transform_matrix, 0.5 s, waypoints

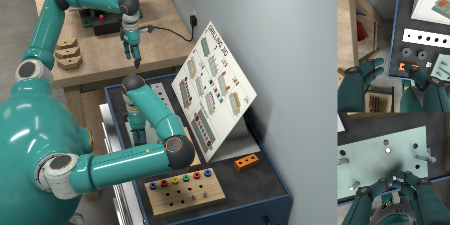R 338 -68 44, 1 -10 -100, -26 -96 9, 0, tips 0 -9 145, 12 11 146, -12 4 145. L 434 269 127, 1 0 -100, 0 -100 0, 43, tips 0 31 145, 12 -29 147, -12 -29 147. Base. Camera 9 -1226 1313, 25 68 -69, 93 -36 -2
right matrix: 0.965 -0.262 0.009 0.338 -0.259 -0.961 -0.097 -0.068 0.034 0.091 -0.995 0.044; gripper: 0.000; thumb: 0.000 -0.009 0.145; index: 0.012 0.011 0.146; middle: -0.012 0.004 0.145
left matrix: 1.000 0.001 0.008 0.434 0.001 -1.000 0.005 0.269 0.008 -0.005 -1.000 0.127; gripper: 0.043; thumb: 0.000 0.031 0.145; index: 0.012 -0.029 0.147; middle: -0.012 -0.029 0.147
base: 0.000 0.000 0.000

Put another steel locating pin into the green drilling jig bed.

right matrix: 0.965 -0.261 0.010 0.338 -0.259 -0.961 -0.096 -0.068 0.034 0.090 -0.995 0.042; thumb: 0.000 -0.007 0.145; index: 0.012 0.009 0.146; middle: -0.012 0.003 0.145
left thumb: 0.000 0.031 0.146; index: 0.012 -0.030 0.147; middle: -0.012 -0.030 0.147
